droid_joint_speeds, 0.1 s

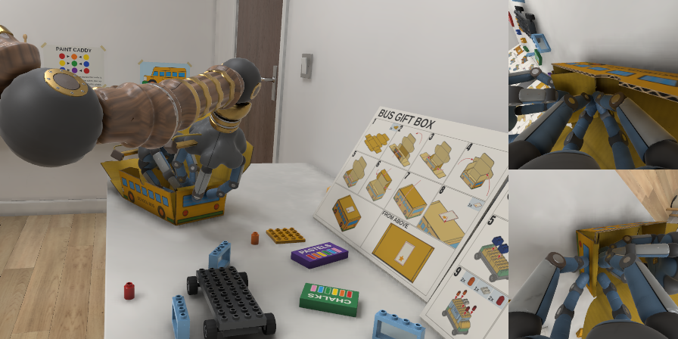R joints 62 56 -87 100 82 -79 -20, 658 -200 77, 1 52 -86, 59 69 42, 30, tips 0 -25 179, 25 0 179, 0 25 179, -25 0 179. L joints 36 49 -93 98 64 -48 16, 650 -143 41, 16 -71 -69, -70 41 -58, 0, tips 0 10 181, 3 -2 176, -9 -8 179, -13 6 179. Torso joints 322. Base. Camera 190 -1131 371, 53 82 -23, 84 -53 6

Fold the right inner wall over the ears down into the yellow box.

[-0.31, 0.39, -0.19, 0.36, -0.62, -0.23, 0.78, 0.83, 0.000, 0.000, 0.000, 0.000, 0.000, 0.000, 0.000, 0.000, 0.000, 0.000, 0.000, 0.000, 0.00, -0.03, -0.02, -0.04, 0.00, 0.03, -0.04, 1.00, 0.000, 0.000, 0.000, 0.000, 0.000, 0.000, 0.007, -0.010, 0.010, -0.008, 0.009, 0.009, 0.026, 0.000, 0.000, 0.00]
